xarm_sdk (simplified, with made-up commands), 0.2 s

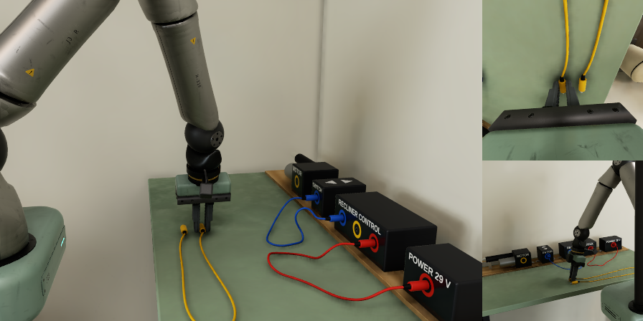R 415 203 796, 0 26 -96, -100 -1 0, 13. Camera 296 -704 1160, 22 95 -23, 98 -22 0
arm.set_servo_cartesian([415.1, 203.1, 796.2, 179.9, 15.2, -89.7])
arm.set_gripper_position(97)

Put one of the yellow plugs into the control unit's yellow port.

arm.set_servo_cartesian([415.0, 203.2, 796.4, 180.0, 15.2, -89.7])
arm.set_gripper_position(0)
